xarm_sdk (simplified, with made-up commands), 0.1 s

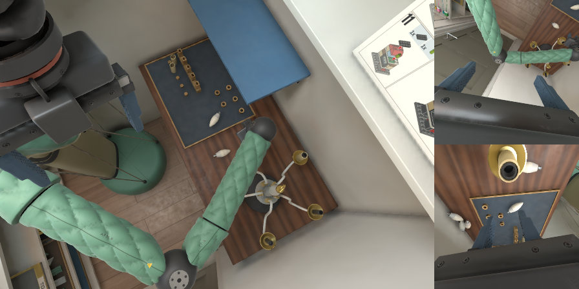R 767 -123 260, -14 29 -95, -88 -48 -1, 44. L 463 -317 933, -6 -28 -96, 83 51 -20, 110. Base. Camera 601 -400 1215, 5 24 -97, 99 -11 2
right.set_servo_cartesian([767.4, -122.8, 259.6, -179.2, 18.7, -61.1])
right.set_gripper_position(338)
left.set_servo_cartesian([463.3, -317.0, 932.6, -168.1, 11.9, 124.2])
left.set_gripper_position(850)
base.move(0.0, 0.0, 0.0)

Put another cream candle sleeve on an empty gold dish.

right.set_servo_cartesian([723.0, -87.1, 243.3, -177.7, 20.3, -66.6])
left.set_servo_cartesian([463.4, -316.4, 932.6, -168.1, 11.9, 124.2])
base.move(0.0, -0.1, 0.0)
